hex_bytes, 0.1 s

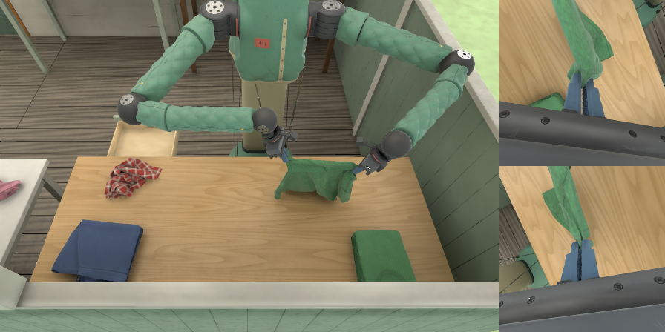R 142 964 714, 42 91 -8, -20 1 -98, 3. L 409 976 670, -30 94 17, 63 6 78, 5. Base. Camera 2116, 0 82 57, 100 -1 0

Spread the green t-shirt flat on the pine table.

7A58517138127F27D1FFF8747C57698217F6770FFF800800800
